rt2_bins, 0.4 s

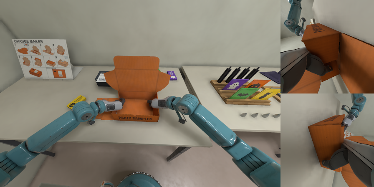R 547 -64 29, 67 1 -74, -3 100 -1, 17, tips 15 38 123, 21 71 125, 4 69 124. L 536 167 37, 84 1 -54, -1 100 -1, 0, tips 15 -39 124, 20 -52 125, 2 -50 124. Base. Head 5 47. Camera 181 7 502, 68 6 -73, 9 -100 0

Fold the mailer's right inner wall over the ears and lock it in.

0 128 128 121 129 112 128 251 128 128 128 128 128 128 128 128 128 128 128 128 128 128 128 255 128 128 128 128 128 128 128 128 128 128 128 128 128 128
